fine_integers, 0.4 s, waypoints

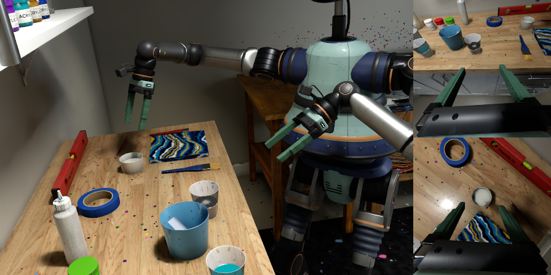R 455 -486 154, 37 -9 -93, -22 -98 0, 80. L 385 -24 130, 64 -54 -54, -65 -76 -1, 80. Camera 1180 423 578, -70 -59 -40, -61 78 -9
45547,-48645,15431,30211,-3334,5871,8000,38509,-2376,12981,23429,-8675,12916,8000

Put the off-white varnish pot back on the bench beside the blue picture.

done
